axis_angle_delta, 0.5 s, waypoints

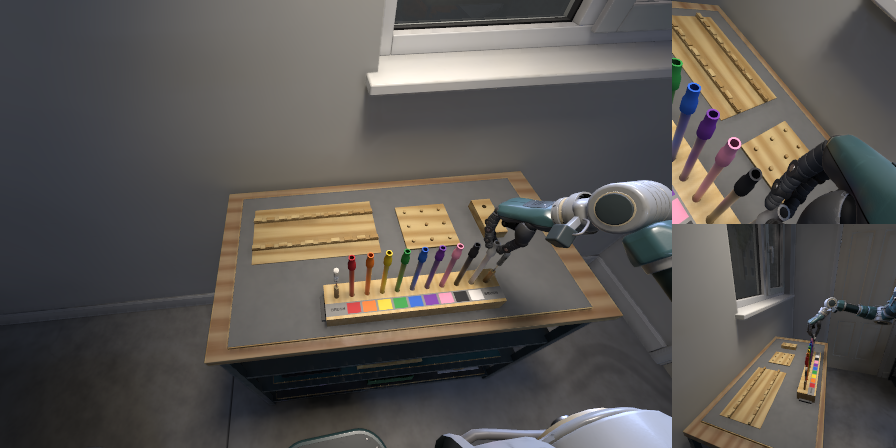R 404 -397 210, -5 6 -100, 94 34 -3, 5, tips 15 36 124, 24 55 126, 6 57 125, -10 42 56, -22 42 51. Base. Head -10 52. Camera 125 -19 717, 61 -10 -79, -17 -98 0

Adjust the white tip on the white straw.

position: 0.2 0.1 -0.1; rotation: 0.56 0.82 -0.16 0.1; gripper: 1.7; thumb: 0.0 -0.5 0.0; index: 0.1 0.7 0.0; middle: 0.0 0.6 0.0; ring: 0.0 0.0 0.2; little: 0.0 -0.2 0.4
base: 0.0 0.0 0.0
